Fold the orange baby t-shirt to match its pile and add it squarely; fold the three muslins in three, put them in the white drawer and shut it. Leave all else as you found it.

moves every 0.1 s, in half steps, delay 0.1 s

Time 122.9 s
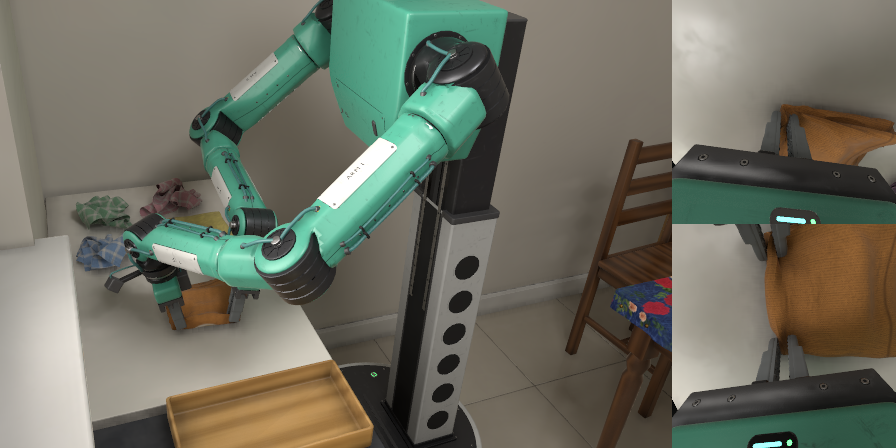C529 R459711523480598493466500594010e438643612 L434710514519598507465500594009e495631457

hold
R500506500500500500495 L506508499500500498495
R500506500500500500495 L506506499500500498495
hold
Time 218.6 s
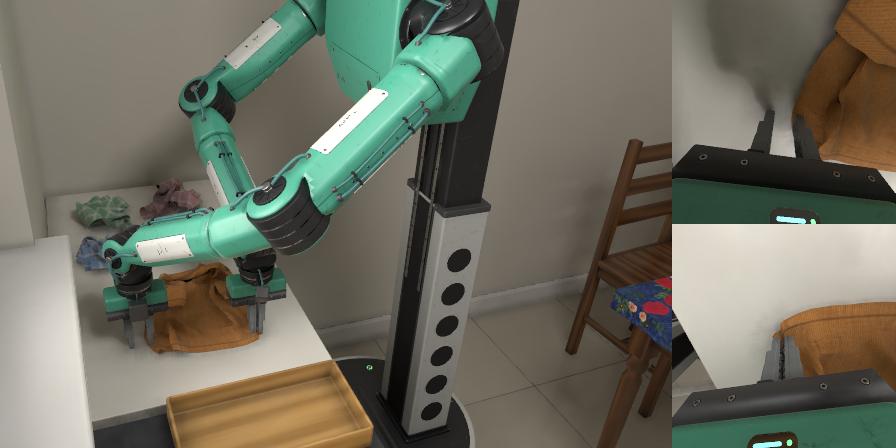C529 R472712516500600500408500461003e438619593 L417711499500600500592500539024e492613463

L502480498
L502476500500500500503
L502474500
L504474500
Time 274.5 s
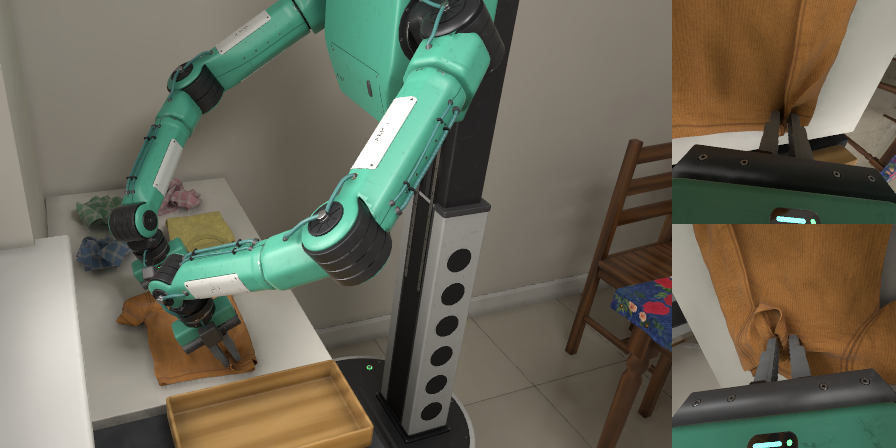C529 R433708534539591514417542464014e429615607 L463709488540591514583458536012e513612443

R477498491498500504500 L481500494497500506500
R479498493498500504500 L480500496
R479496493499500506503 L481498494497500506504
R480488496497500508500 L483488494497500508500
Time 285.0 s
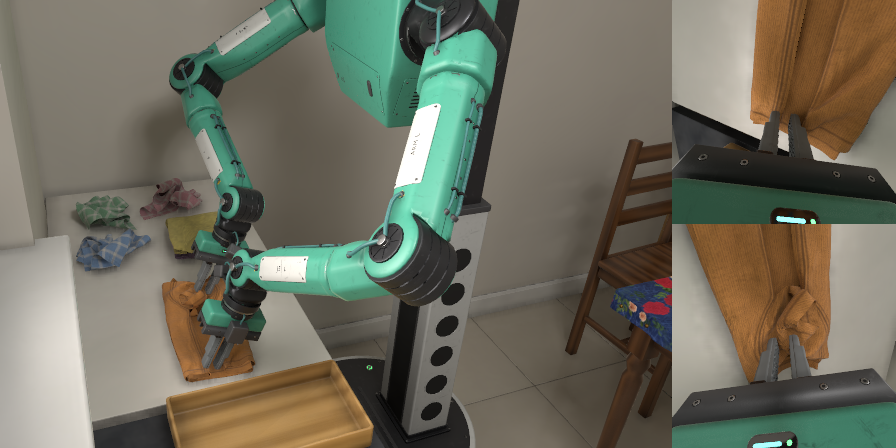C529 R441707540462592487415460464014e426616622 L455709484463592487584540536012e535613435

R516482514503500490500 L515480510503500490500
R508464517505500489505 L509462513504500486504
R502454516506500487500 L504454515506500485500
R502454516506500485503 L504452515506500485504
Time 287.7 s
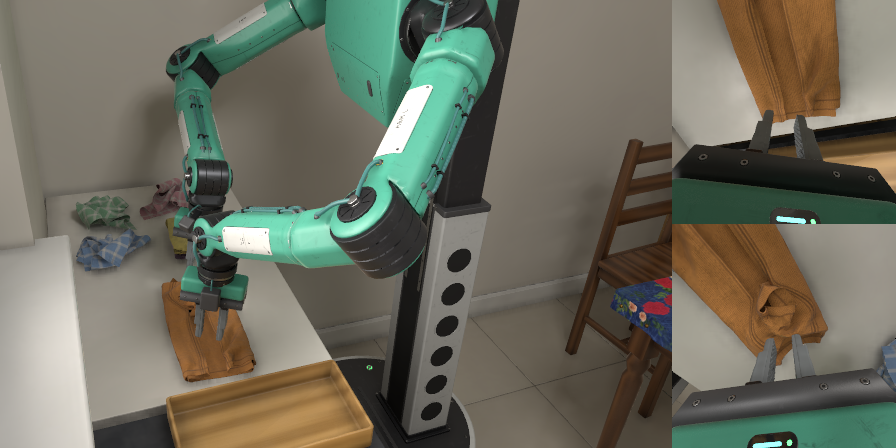C529 R437695541486599496401486508021e423612628 L453694487488599498599511492027e522600432

R485506490495534495500e507510495 L488496499499532492500
R485504490495532495500 L488496501499534494500
R485504490496532496500 L488496499499534494503
R485504488498534496500 L488496499501534494500
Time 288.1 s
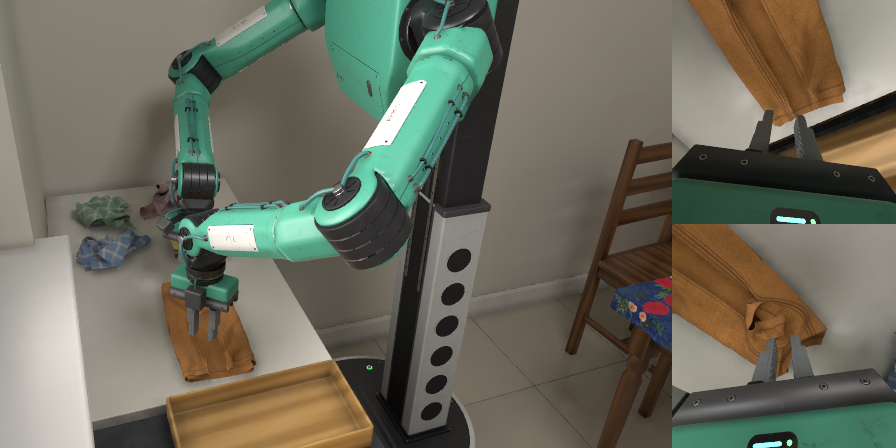C529 R433696538489599496406491532018e425614628 L450694487494600498594505468027e517598433

R485504488498534496500 L488496501503534494500e475486505
R483504488498534496500 L486496500505534495500
R483504488498534498500 L484494500505532495500
R483504488498534498500 L486496498503532494500
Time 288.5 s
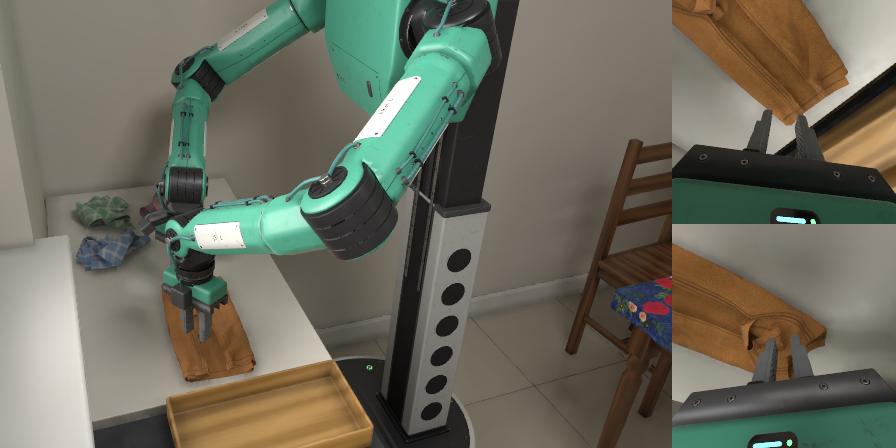C529 R430697536492600497416495555018e427617626 L447693486498600501584502445030e513595434

R485504488498534496500 L486496500502534496503
R485504488498534496500 L488496501502534496500
R487506490498532498500e506504485 L488496501503534494500
R489508493498532498500 L488496501503534494500
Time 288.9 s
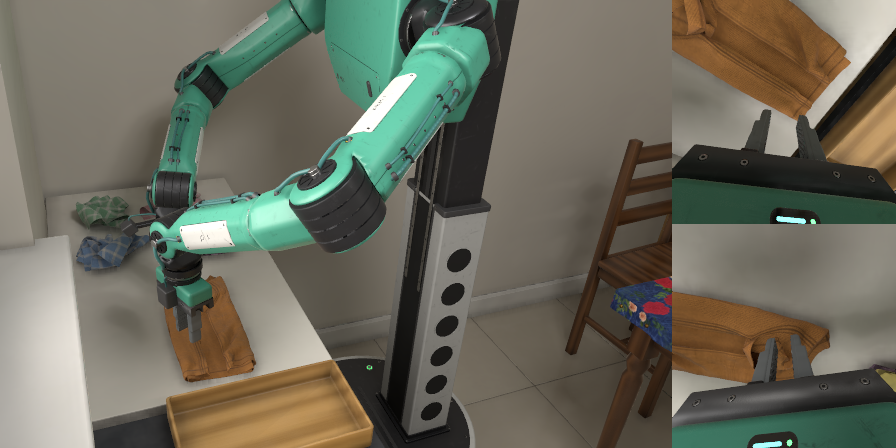C529 R426698533494600498433497574018e429620623 L444693486502600503568501427033e509594435

R491508493498534498500 L488496503505534495500
R495510495498534496500 L490496503505534495500
R496514498498532498500 L492496503502532496500
R500528500498520498500 L493498505500520498500
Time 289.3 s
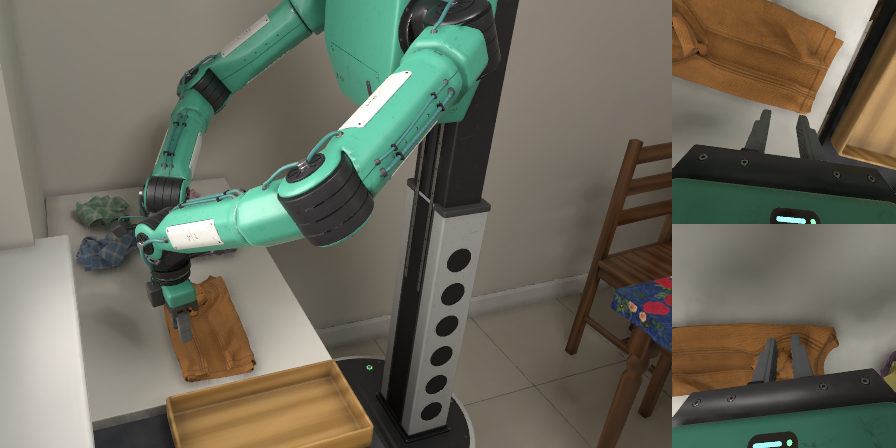C529 R424701531496600499452499588018e431622621 L441692486508600505547500412033e505593437

R508538503500508500500 L495498505500508498500
R518526504 L495498505
R531510508 L495498505
R547502512 L497498506
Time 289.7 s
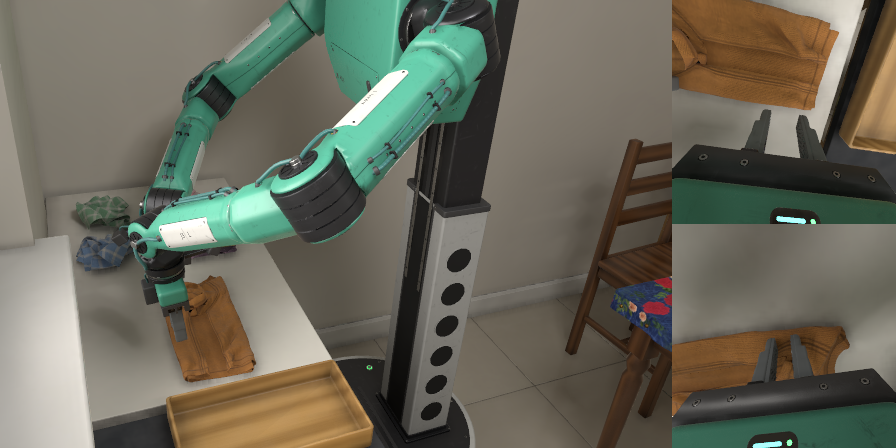C529 R425707531497600499461500592018e434625620 L440692487510599504539500408033e503593439

R557500513498500500497e507508511 L497498506
R559500511 L497498508
R553500510 L497498508
R551502510 L497498508
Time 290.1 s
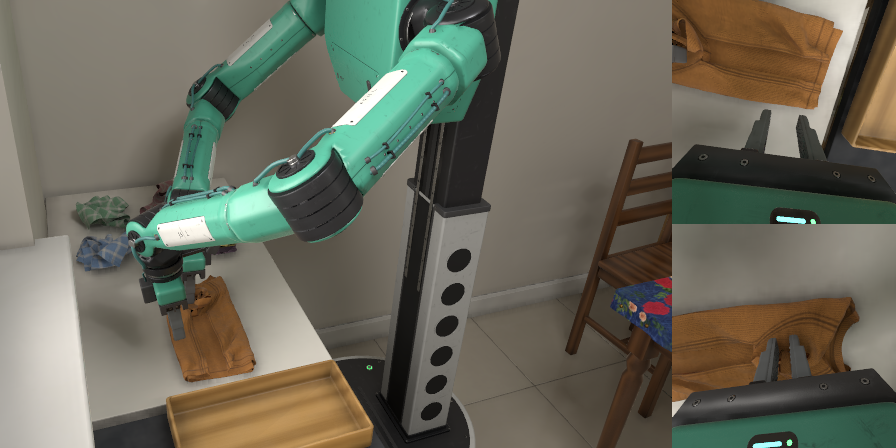C529 R436707533496600498461500592015e436627623 L439692488510599504539500408033e502593440

R551502510 L495498505
R555502510 L497498508
R555502512 L497498508
R553500510500500502500 L497498508
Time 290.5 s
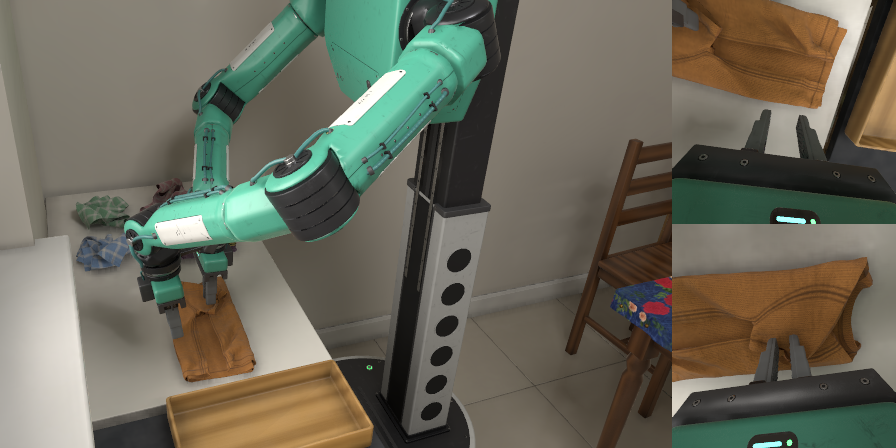C529 R447708535496600498461500592015e439630625 L438692489510599504539500408033e501593441

R547500512500500504507e508508503 L497498510
R531492512498500504500 L494498517
R515482512496500504507 L489500525e480500516
R504466519494500503500 L486502537
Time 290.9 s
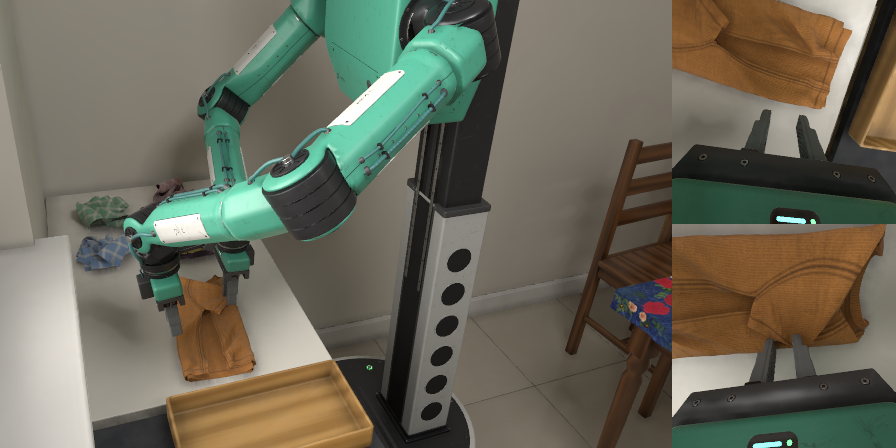C529 R456708536494600498461500592022e441632626 L437692491509599504539500408033e500594442

R499454526494500503503 L483502546
R495454526 L484502549
R496464520496500502500 L487502539
R497478510 L494500519
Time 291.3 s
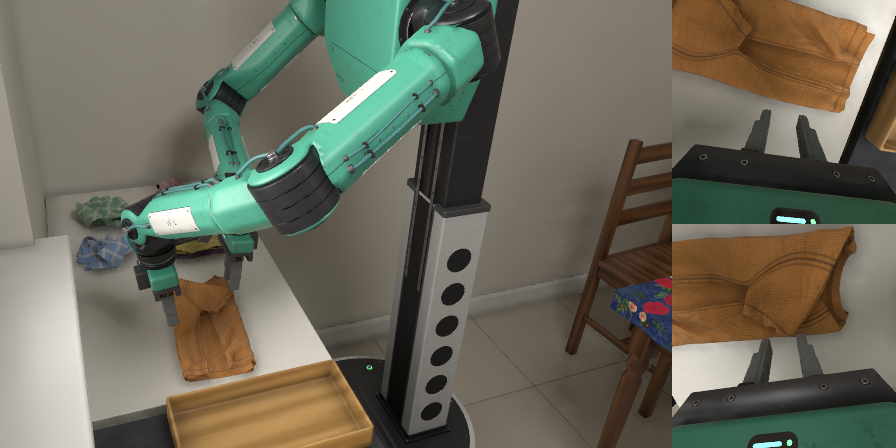C529 R456700541492599494461503592032e438631633 L433693499510599504539500408033e494595447

hold
R502498500
hold
hold
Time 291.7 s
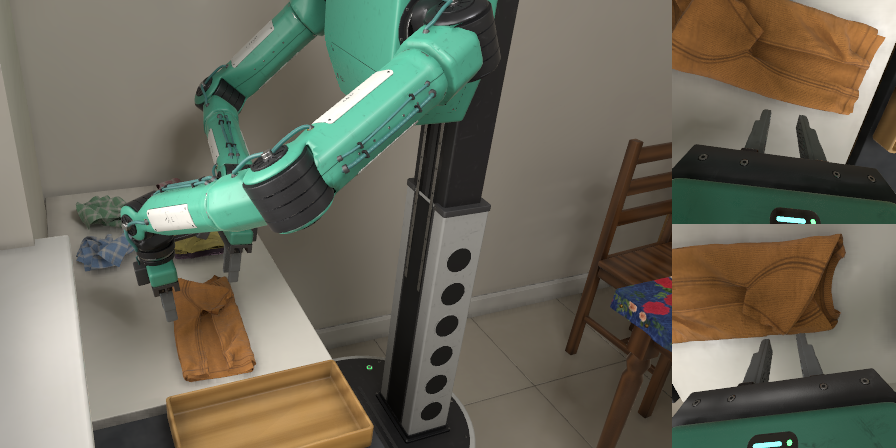C529 R455697542492599492461504592032e438630635 L432693502510599504539500408033e493596449

hold
hold
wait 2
R499500508 L498498520
R494500515500500502500 L491498541500500498500
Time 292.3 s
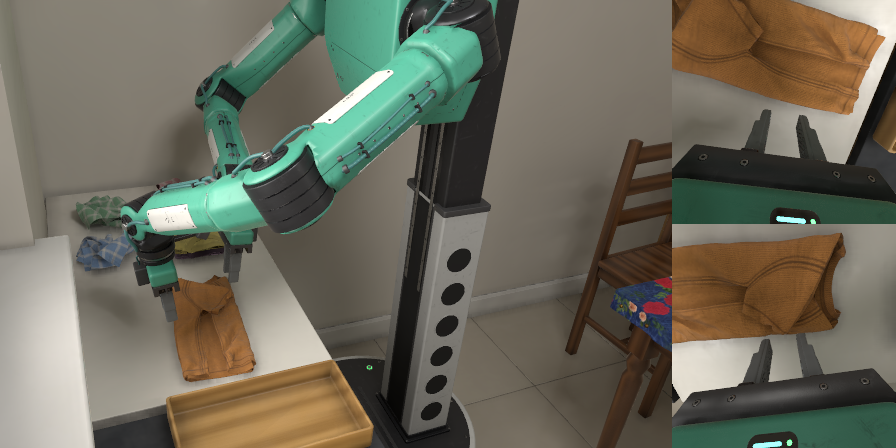C529 R456697542492599492461504592032e438630635 L432693502510599504539500408033e493596449

R489500525498500504500 L486500567498500496500
R486502531496502504500 L482504584498500496500e450514563
R486504533496502504500 L479506594498500496500
R486502531498500504500e492488531 L479506592498500496500
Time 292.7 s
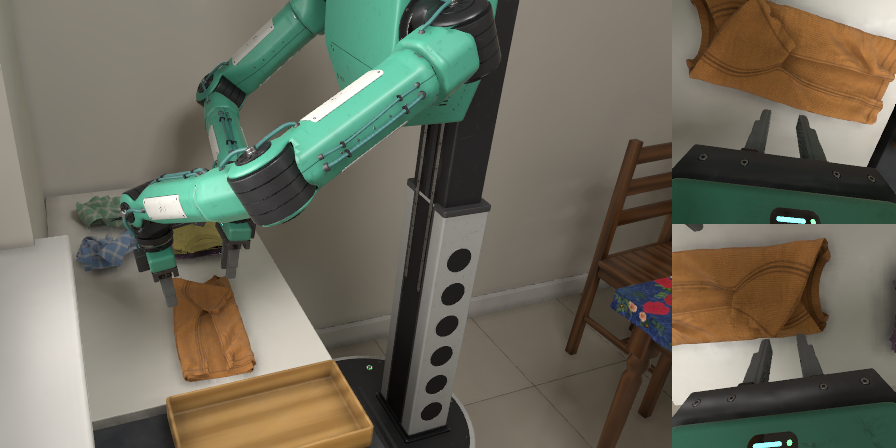C529 R453698547490599491461505592032e438629640 L429694516512599504539499408033e486598457

R484502530e493486529 L481508592498500496500
R485502528498500502500e495488530 L484510589498500496500
R486504531 L483514591498500498500
R489504529 L484514587
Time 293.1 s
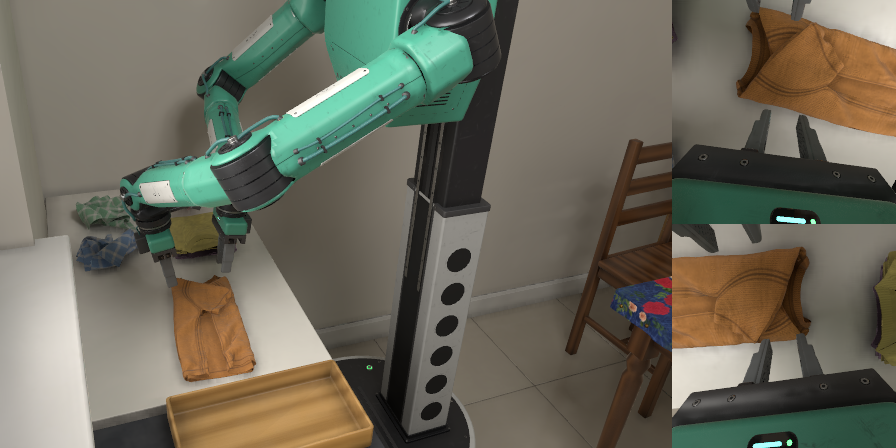C529 R450699553488599489461505592032e437627647 L425696535516599503539496408033e477602473

R489504525 L486512571498502500500
R492504517 L492510551
L497506526
hold
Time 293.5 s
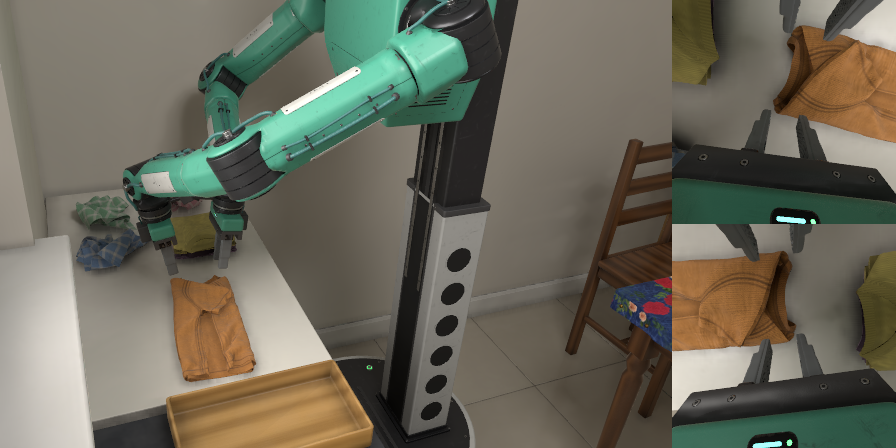C529 R447700558488599489461506592032e436625652 L422699549517599501538495408033e473606488

R502498498
hold
hold
hold
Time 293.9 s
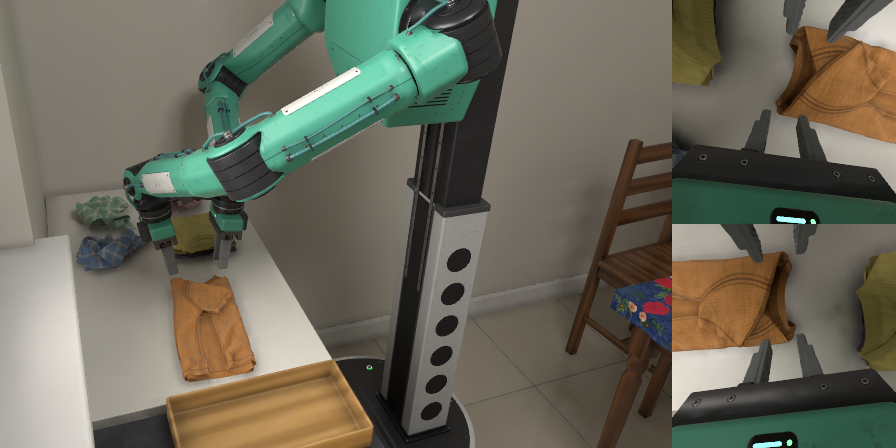C529 R447700558488599489461505592032e436625652 L422700549516599501538495408033e473606489

R504498498
hold
hold
hold
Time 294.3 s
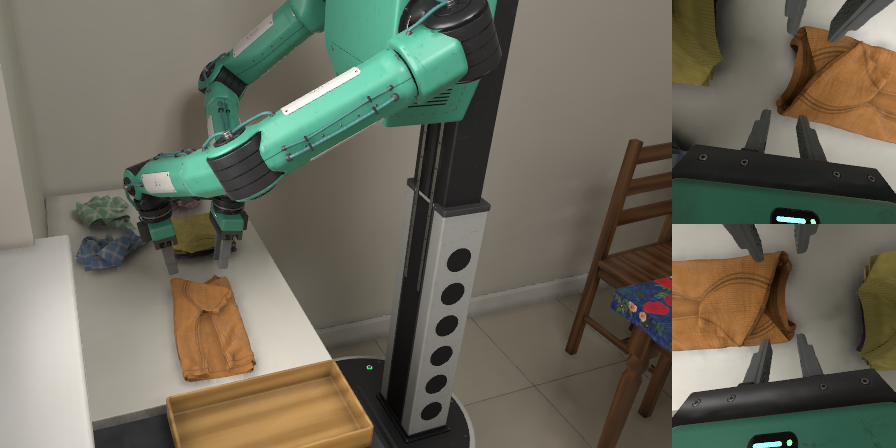C529 R447700558488599489461505592032e437626652 L422700550516599501538495408033e473606489

R502500498 L502498498
R502500496 L502498496500498500500 B500500499
R503498494 L503498494 B500500497
R505498493500498500500 L505498493500498500500 B500500495
R505498493 L505498489500498500500 B500500494
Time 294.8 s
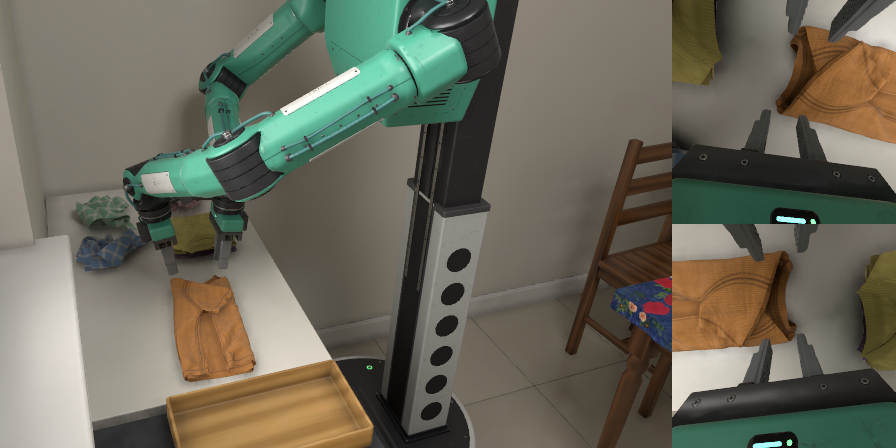C529 R447700558488599489462505592032e437626652 L422699549516599501539495408033e473606489

R505498491500496502500 L506498487500496500500 B500500493
R503498488500496502500 L506498485 B500500491
R504498484500496500500 L508498483500496500500e502494486 B500501489
R506498485500496500500 L509498479500496502500 B500501488
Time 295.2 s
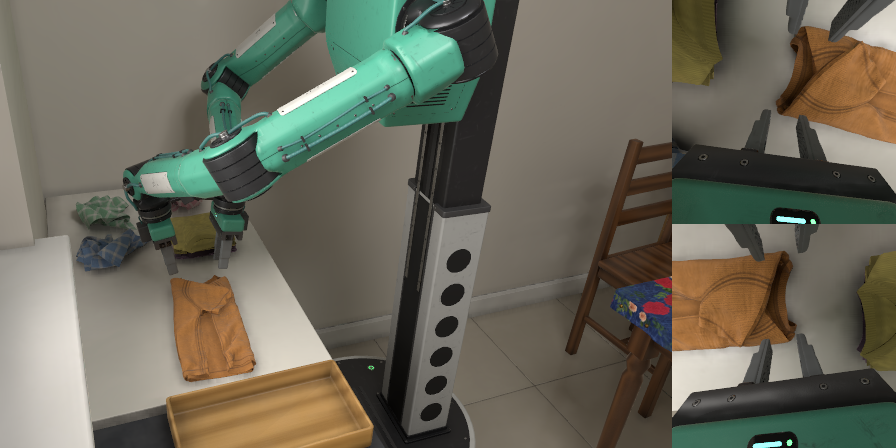C529 R447700558487599489461505592032e438626652 L422700550516599501539495408033e472606488

R506498481500494500500 L507498475500494502500 B500500487
R509498479500494500500 L507498473500494500500 B500500486
R507498479500494500500 L509496475500494500500 B500501484
R507500479500494500500 L509498473500494500500 B500501483
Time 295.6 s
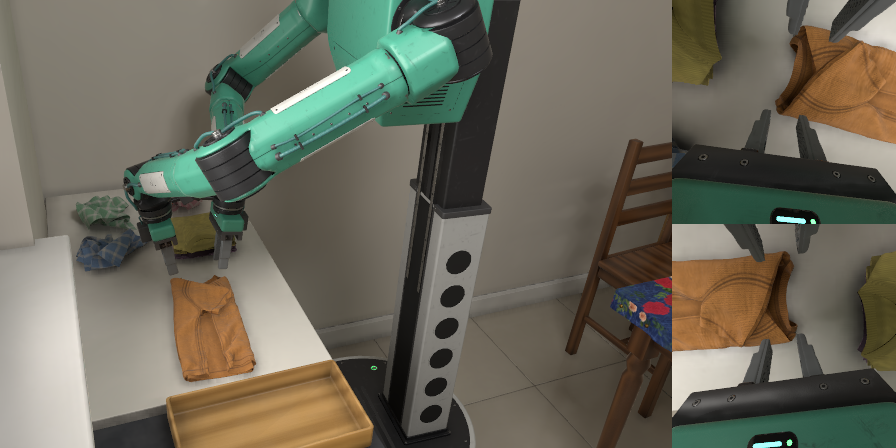C529 R447700558488599489461506592032e441627653 L422700549516599501539495408033e469605486

R509498477500492500500e491498473 L510498469500492500500 B500500482
R509498475500492500500 L512498467500492500500 B500500481
R507498475500492500500 L512498467500492500500 B500501480
R509498471500492500500 L512498465500492500500 B500501479
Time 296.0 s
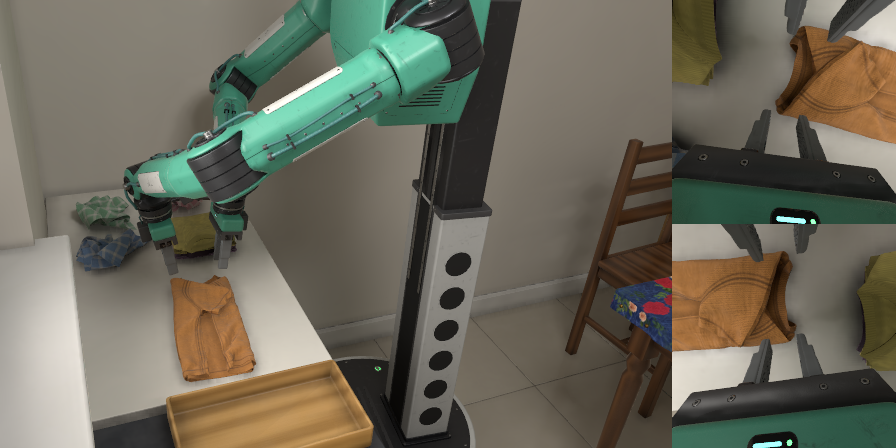C529 R447700558488599489461505592032e443627653 L422699550516599501539495408033e466605484

R509498471500492502500 L512498463500492500500 B500500479
R510498469500492502500 L513498461500492500500 B500500478
R509498471500490500500 L513498461500490500500e510492469 B500501477
R510498469500490500500 L513500461500490500500 B500501476
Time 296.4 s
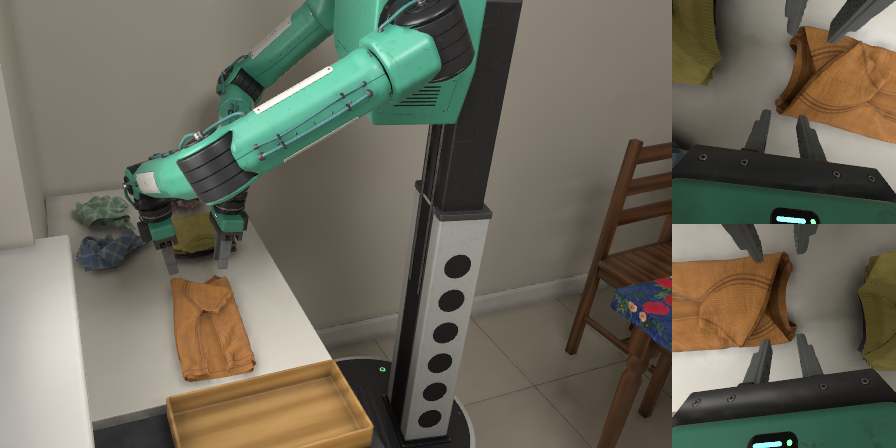C529 R447700558487599489462505592032e447628654 L422699550516599502539495408033e463604481

R510498467500490500500 L513498457500490500500 B500501475
R512500467500490500500 L515498459500490500500 B500501475
R510498469500490500500 L513498459500490500500 B500501475
R510498467500490500500 L513500457500490500500 B500500475
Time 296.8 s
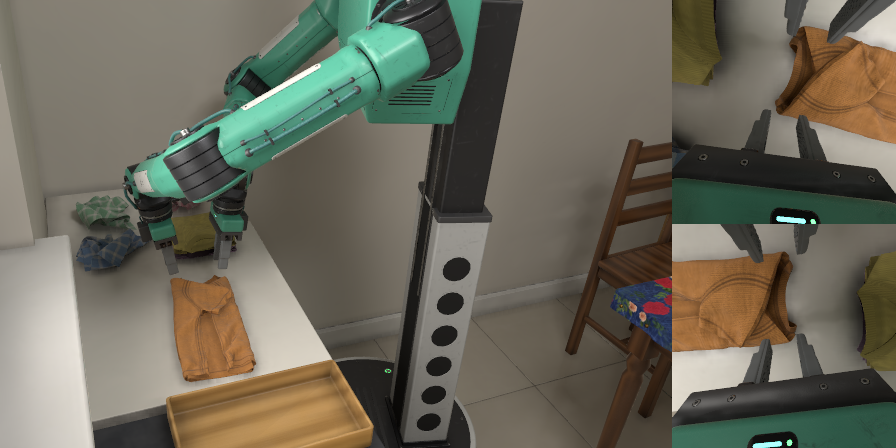C529 R447700558488599489461505592032e452628654 L422699550516599502539495408033e459603479

R510498467500490500500e490498467 L513498457498490500500 B500500475
R510498467500490500500e490498467 L513498457498490500500 B500501474
R510498469500490500500e492498469 L513498459500490500500 B500501474
R510498467500490500500 L515498457500490500500 B500501475
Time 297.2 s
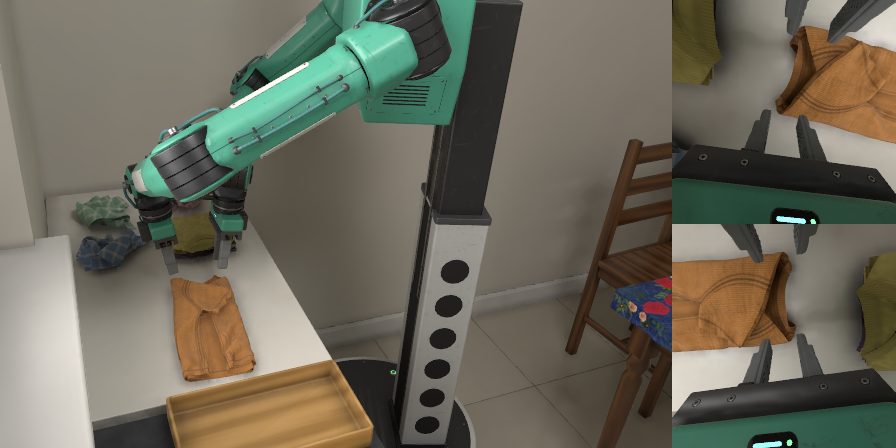C529 R447700558488599489461505592032e456628654 L421699550516599501539495408033e454602477

R510498467500490502500 L515498459500490498500 B500501475
R510498467500490502500 L513498461500492498500 B500501475
R510498469500492500500 L513498461500492500500 B500500475
R510498469500492500500 L513498461500490500500e512490467 B500500476
